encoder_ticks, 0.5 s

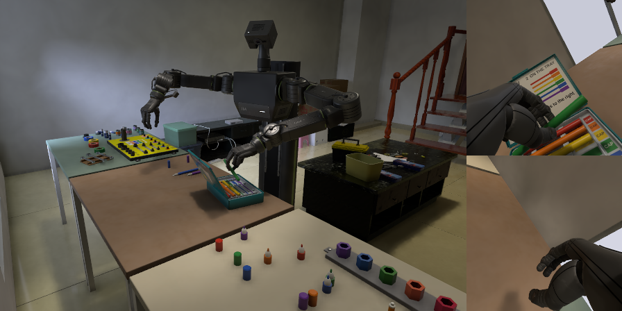R joints 99 53 -95 103 70 -64 47, 580 -200 218, 0 0 -100, 99 17 0, 26, tips 12 20 105, 20 58 105, 6 59 105, -8 34 55, -18 33 50. L joints 79 72 -103 120 17 -22 81, 513 203 105, 28 -33 -90, -88 28 -38, 7, tips 12 -28 105, 20 -47 105, 5 -48 106, -9 -36 47, -18 -35 42. Torso joints 657. Base. Camera 1335 954 517, -71 -64 -31, -67 74 0
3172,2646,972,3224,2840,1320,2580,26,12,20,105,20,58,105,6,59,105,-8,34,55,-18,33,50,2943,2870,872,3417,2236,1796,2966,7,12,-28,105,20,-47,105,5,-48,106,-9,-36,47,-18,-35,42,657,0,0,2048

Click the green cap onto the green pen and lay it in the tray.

3171,2646,972,3225,2838,1320,2581,26,12,20,105,20,58,105,6,59,105,-8,33,55,-18,33,49,3010,2828,767,3397,2272,1705,2869,0,15,-44,100,18,-39,102,5,-40,102,-9,-36,47,-18,-35,42,658,0,0,2048
